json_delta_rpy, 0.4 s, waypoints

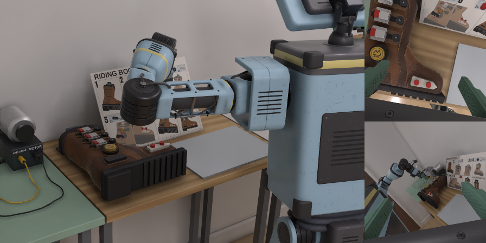R 343 -204 486, 12 99 -7, 93 -14 -35, 110. L 305 486 274, 32 12 -94, 35 -94 0, 110. Base. Camera -1331 857 978, 87 -26 -42, -27 -96 5

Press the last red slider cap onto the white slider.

{"done": true}
